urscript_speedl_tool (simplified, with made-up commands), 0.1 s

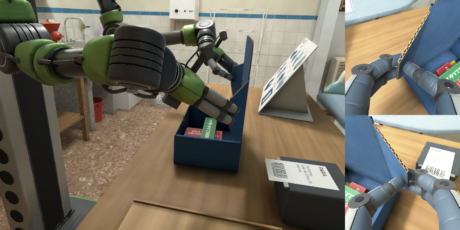R 117 178 472, 82 53 22, 26 -1 -96, 0, tips 0 -4 143, 12 7 147, -12 15 145. L 195 177 780, 55 53 -64, -76 1 -65, 0, tips 0 8 143, 12 -4 145, -12 -10 145. Base. Camera 1206, 1 37 93, 100 -3 0

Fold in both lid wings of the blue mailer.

right: speedl(in_tool([-0.025, -0.095, -0.030, -0.51, 0.09, 0.27]), a=5)
right: rq_move(255)
right: set_thumb([0.000, 0.000, 0.000])
right: set_index([0.000, 0.000, 0.000])
right: set_middle([0.000, 0.000, 0.000])
left: speedl(in_tool([-0.024, 0.093, -0.030, 0.67, 0.12, -0.35]), a=5)
left: rq_move(255)
left: set_thumb([0.000, 0.000, 0.000])
left: set_index([0.000, 0.000, 0.000])
left: set_middle([0.000, 0.000, 0.000])
set_base([0.000, 0.000, 0.00])
